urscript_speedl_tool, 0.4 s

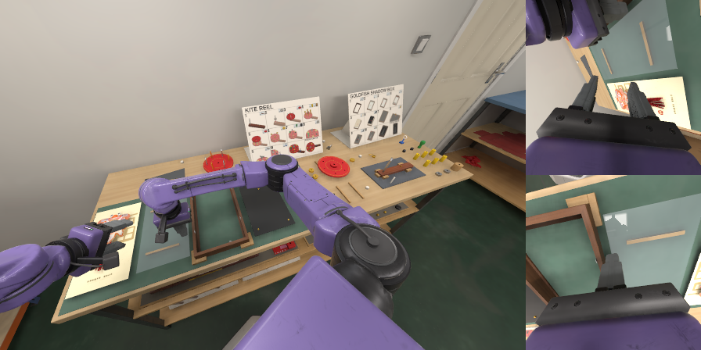R -274 566 291, 0 100 0, -94 0 -33, 0. L -389 456 226, 0 72 69, -32 65 -69, 54. Base. Head -43 45. Camera 624, 0 71 71, 100 0 0

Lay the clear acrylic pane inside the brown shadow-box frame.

speedl(in_tool([0.000, 0.000, 0.000, 0.00, 0.00, 0.00]), a=5) # right
rq_move(254) # right
speedl(in_tool([0.052, 0.097, 0.006, 0.61, -0.41, -0.45]), a=5) # left
rq_move(109) # left
set_base([0.000, 0.000, 0.000])
set_head([0.00, 0.00])
